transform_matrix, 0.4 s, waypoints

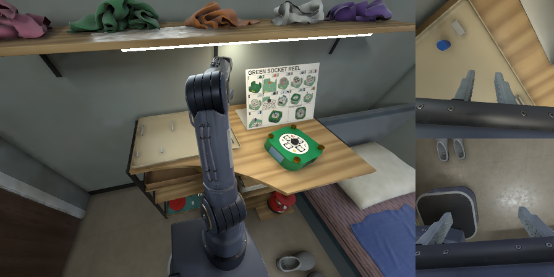R 328 -348 842, 0 0 -100, 0 -100 0, 110. L 173 669 874, 5 7 -100, 79 -61 -1, 33. Base. Head 78 47. Camera -14 79 1309, 14 67 -73, 98 -20 0
right matrix: 1.000 0.000 -0.002 0.328 0.000 -1.000 0.002 -0.348 -0.002 -0.002 -1.000 0.842; gripper: 0.110
left matrix: 0.612 0.789 0.047 0.173 0.786 -0.614 0.070 0.669 0.084 -0.006 -0.996 0.874; gripper: 0.033
base: 0.000 0.000 0.000
head: 1.370 0.821

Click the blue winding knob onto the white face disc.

right matrix: 1.000 0.000 -0.001 0.328 0.000 -1.000 0.001 -0.348 -0.001 -0.001 -1.000 0.842
left matrix: 0.091 0.996 0.006 0.131 0.991 -0.091 0.101 0.745 0.101 -0.003 -0.995 0.867
head: 1.369 0.821
